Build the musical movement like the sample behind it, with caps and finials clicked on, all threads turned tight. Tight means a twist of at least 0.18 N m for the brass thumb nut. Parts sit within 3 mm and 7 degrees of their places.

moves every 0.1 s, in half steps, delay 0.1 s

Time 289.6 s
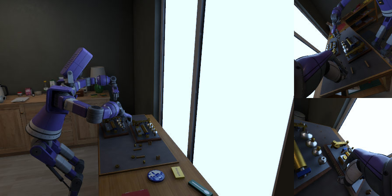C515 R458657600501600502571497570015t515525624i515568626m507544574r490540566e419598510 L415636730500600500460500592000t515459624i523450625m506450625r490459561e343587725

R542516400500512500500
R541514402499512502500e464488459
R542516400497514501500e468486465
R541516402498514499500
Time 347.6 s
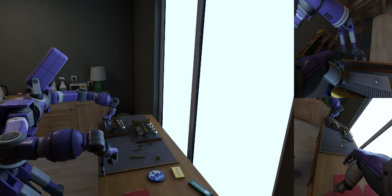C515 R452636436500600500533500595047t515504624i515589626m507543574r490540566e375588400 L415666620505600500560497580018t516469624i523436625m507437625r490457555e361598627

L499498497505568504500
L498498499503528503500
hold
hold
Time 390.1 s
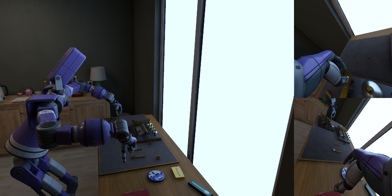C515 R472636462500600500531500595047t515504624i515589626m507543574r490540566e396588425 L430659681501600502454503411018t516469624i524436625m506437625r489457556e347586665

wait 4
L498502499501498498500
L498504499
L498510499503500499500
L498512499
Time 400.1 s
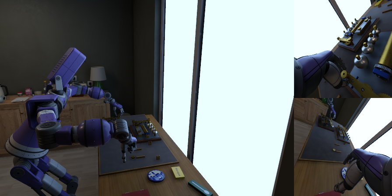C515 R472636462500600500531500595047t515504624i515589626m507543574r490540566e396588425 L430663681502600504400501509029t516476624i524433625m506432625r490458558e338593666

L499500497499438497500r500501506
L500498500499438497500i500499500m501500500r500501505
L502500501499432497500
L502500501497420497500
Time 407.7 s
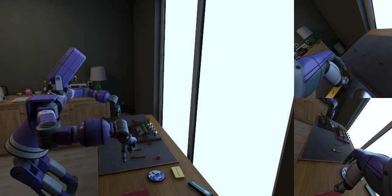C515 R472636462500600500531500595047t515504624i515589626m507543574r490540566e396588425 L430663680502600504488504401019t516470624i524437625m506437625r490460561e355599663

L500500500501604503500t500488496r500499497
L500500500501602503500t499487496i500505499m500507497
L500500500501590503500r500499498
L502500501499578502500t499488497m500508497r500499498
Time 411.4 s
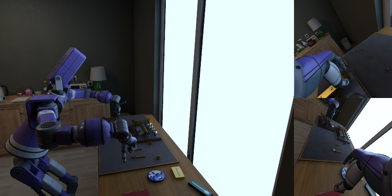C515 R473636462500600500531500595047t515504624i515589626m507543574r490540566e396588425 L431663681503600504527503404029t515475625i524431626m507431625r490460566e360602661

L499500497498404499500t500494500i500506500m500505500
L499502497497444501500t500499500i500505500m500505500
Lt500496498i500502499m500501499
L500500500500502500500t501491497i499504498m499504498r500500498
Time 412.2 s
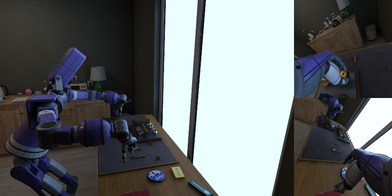C515 R473636462500600500531500595047t515504624i515589626m507543574r490540566e396588425 L431663680502600504568502426018t515470624i524437625m506435625r490460563e374605654

L499500502503590503500e430478536
L499500502503604503500t500489497i499506498m500504498r500500497
L499500502500604504500t500488496m500505498
L499500502500606504500t500486496i499506498r500499497
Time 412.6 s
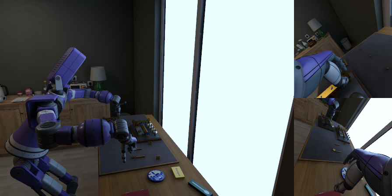C515 R472636462500600500531500595047t515504624i515589626m507543574r490540566e396588425 L430663680502600504508504400018t516470624i524438625m506436625r490460560e360601661

L499500502501604503500
L500500500501604503500r500499498
L499500502503602503500r500499498
L499500502502594501500
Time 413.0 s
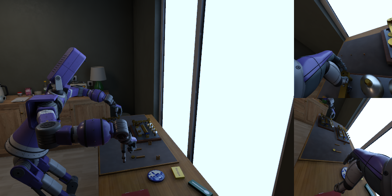C515 R472636462500600500531500595047t515504624i515589626m507543574r490540566e396588425 L430663680501600503435503424017t516469624i524437625m506436625r490458557e342597665

L501500503501582503500
L502500501501574503500
L501500503500570500500
L501500503500564500500
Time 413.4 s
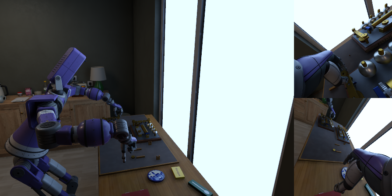C515 R472636462500600500531500595047t515504624i515589626m507543574r490540566e396588425 L430664680501600504403502475017t516469624i524437625m506436625r490458556e335594666

L501500503502564501500e522502501
L502500501503568503500
L504500502503570503500
L504500502501566503500t498487496i498507498r500499500
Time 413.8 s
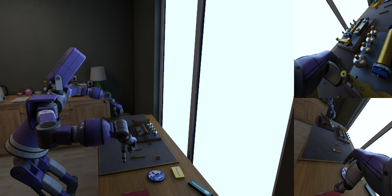C515 R472636462500600500531500595047t515504624i515589626m507543574r490540566e396588425 L430663680501600504403500524017t516469624i524437625m506436625r490458556e338595666

L503500499500542500500
L503500499
hold
hold
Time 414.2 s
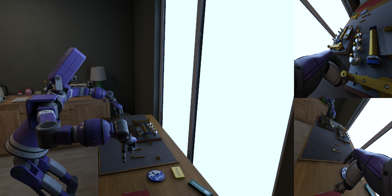C515 R472636462500600500531500595047t515504624i515589626m507543574r490540566e396588425 L430663680502600504412500547018t516470624i523437625m506437625r490457556e344598665

Lt499490498i499505499m500503499
L502500501500498500500t500497500i500501500m500501500
L502500501500496500500t500501500i500499500m500499500
L502500501500494500500i500498500m500498500
L502500501500488500500t500501500i500498500m500498500
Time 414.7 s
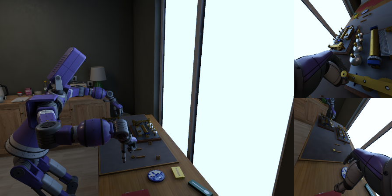C515 R472636462500600500531500595047t515504624i515589626m507543574r490540566e396588425 L430663680503600504411501546021t516472625i524437625m506436625r490457556e344597665

L500502500500478500500t500502500i500497500m500497500
L500502500500460500500t500503499i500496500m500497500
L500500500498444499500t500503499
L498500499499436497500t499502500m500498500r500501503
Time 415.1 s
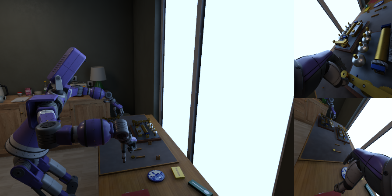C515 R472636462500600500531500595047t515504624i515589626m507543574r490540566e396588425 L430664681501600504403500524027t516474624i524433625m506433625r490457556e340596665

L499500497499436497500t499501500i500499500r500502506
L501498498497438497500r500503507
L500500500497436497500m500499500r500502506
L500500500499430497500r500501504
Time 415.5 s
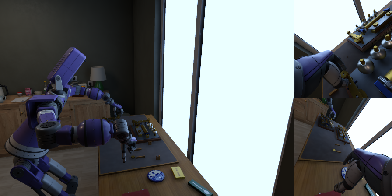C515 R472636462500600500531500595047t515504624i515589626m507543574r490540566e396588425 L430664680501600503403502476029t515476624i524431625m506431625r490460562e335594666

L502498501499422497500r500500503
L504498502500412496500
L501500503500404496500
L502502501497396497500e572520491
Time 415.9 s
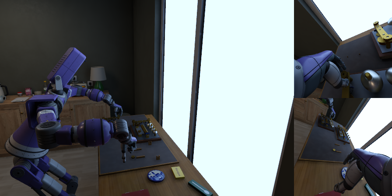C515 R472636462500600500531500595047t515504624i515589626m507543574r490540566e396588425 L430663680502600504434504425030t515476624i524431625m506431625r490460566e338596665

L502500501497392497500
L502498501499394497500
L498502499499392497500e594516473
L498502499496392498500t500497500i500504500m500503500
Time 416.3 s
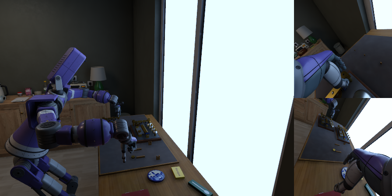C515 R472636462500600500531500595047t515504624i515589626m507543574r490540566e396588425 L431663681503600503508503400030t515476624i524431625m506431625r490460566e354601663

L500498500496396498500t500495500i500505500m500504500
L499502497498404499500i500505500m500504500
L499502497500444500500t500496500i500505500m500504500
Lt500501500m500504500
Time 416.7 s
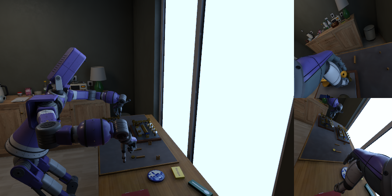C515 R473636462500600500531500595047t515504624i515589626m507543574r490540566e396588425 L431663680502600504572501430022t515472624i524436626m506434625r490460566e373605655

L500500500500502500500t500498500i500502500m500501500
L500502500500508500500t500493498i499503499m500501499r500500499
L501502498499514502500t501487497i499505498m500503498r500500497
L500500500499526502500t501487497i499506498m500505498
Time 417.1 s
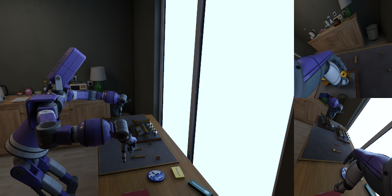C515 R472636462500600500531500595047t515504624i515589626m507543574r490540566e396588425 L430663680502600504571501429020t516471624i524437626m506435625r490460565e374605654

L500500500501560503500t500487497i499508498m500506498r500500497e453486527
L499500502501590503500r500500497
L497500501503604503500t500487496i499508498m500507498
L497500501503606503500r500500497
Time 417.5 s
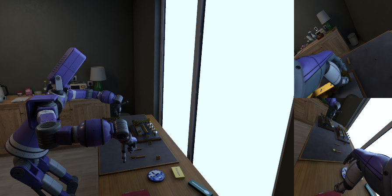C515 R472636462500600500531500595047t515504624i515589626m507543574r490540566e396588425 L431663680502600504527503404018t516470624i524438626m506436625r490460561e365603659

L499500502501604503500r500499497e413472526
L499500502501604503500
L499500502503606503500
L499500502503604503500r500499498
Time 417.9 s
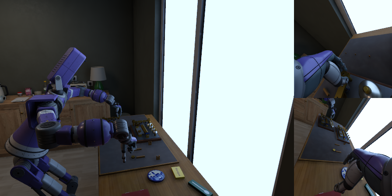C515 R472636462500600500531500595047t515504624i515589626m507543574r490540566e396588425 L430664680502600504451504413017t516470624i524439626m506436625r490459558e346598665

L499500502501592503500
L499500502501580503500
L499500502501576503500t499487496r500499499
L501500503499568502500
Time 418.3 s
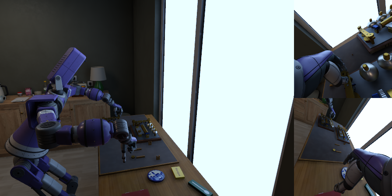C515 R472636462500600500531500595047t515504624i515589626m507543574r490540566e396588425 L430664680501600504407502462017t516470624i524439626m506436625r490458556e335594666

L500500504499564502500
L500500504502564501500
L501502503502568501500
L503500503501570503500
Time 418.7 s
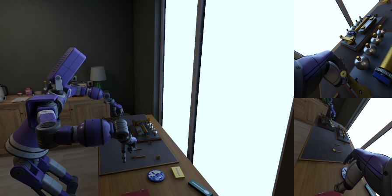C515 R472636462500600500531500595047t515504624i515589626m507543574r490540566e396588425 L430664680502600504401501512017t516470624i524438626m506436625r490457556e336595666

L503500503501564503500e550510497
L504500502500540500500
L504500502500514500500
L502500501
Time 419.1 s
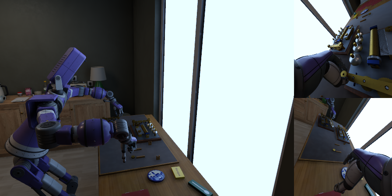C515 R472636462500600500531500595047t515504624i515589626m507543574r490540566e396588425 L430664680502600504412500547018t516470624i524439626m506437625r490457556e344597665

hold
Lt499490497i499504498m500504498
Lt500497500i500501500m500501500
L504500502500496500500t500501500i500499500m500499500
L502500501498494499500t500501500i500499500m500499500
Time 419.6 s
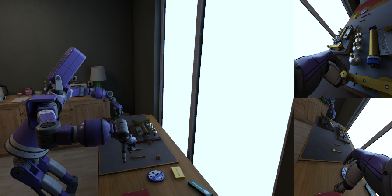C515 R472636462500600500531500595047t515504624i515589626m507543574r490540566e396588425 L430663680502600504412500547019t516472625i525438626m506436625r490457556e344597665

L502500501498494499500t500501500i500498500m500498500
L502500501500488500500t500502500i500497500m500497500
L500500500500476500500t499504500i500493500m500496500r500501502
L499502502498458499500t498504500i499494500r500501505
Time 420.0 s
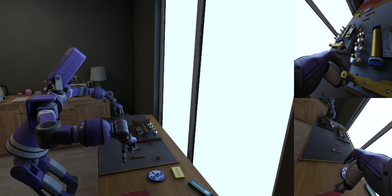C515 R472636462500600500531500595047t515504624i515589626m507543574r490540566e396588425 L431663680502600504408500540024t517474625i525435626m506434625r490457556e343597665

L499500502498442499500t499502500i499496500m500498500r500503506
L498500499499436497500t499500500r500502506
L501498498499436497500m500499500r500501505
L501500498497438497500r500500504
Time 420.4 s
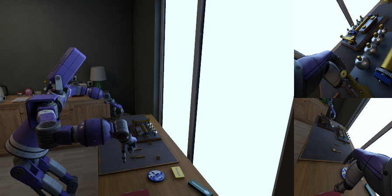C515 R472636462500600500531500595047t515504624i515589626m507543574r490540566e396588425 L430664680501600504400501498031t515477625i524430626m506431625r490460563e337594666

L500500500499436497500t500499500
L500500500499428497500
L502500501500418496500
L502500501500412496500
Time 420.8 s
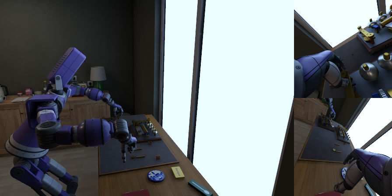C515 R472636462500600500531500595047t515504624i515589626m507543574r490540566e396588425 L430664680501600503414503449030t515476625i524430626m506431625r490460566e335594666

L504498502498404495500
L502500501497396497500
L501500503497392497500
L499500502499394497500e589522479
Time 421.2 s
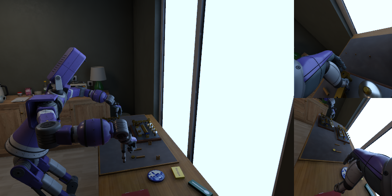C515 R472636462500600500531500595047t515504624i515589626m507543574r490540566e396588425 L431663680503600503470504405030t515476625i524430626m506431625r490460566e346598665

L500502500498392499500
L500500500498396499500t500495500i500505500m500504500e588516466
L501500498497394497500t500494500i500506500m500505500
L501500498497408497500i500506500m500505500
